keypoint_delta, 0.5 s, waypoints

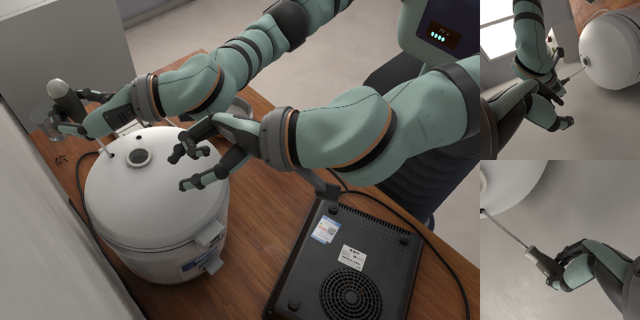R -243 381 380, -83 11 54, -53 13 -84, 23, tips 13 20 104, 20 55 105, 6 56 105. L -65 352 246, -81 47 -36, 41 0 -91, 15, tips 13 -20 104, 13 -59 105, 5 -37 62. Camera 778, 1 80 59, 100 -1 0

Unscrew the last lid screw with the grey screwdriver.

R500505499493501490508498515t502518495i499491497m499492497 L500500502501500495497500503t500500500i501500500m500501500
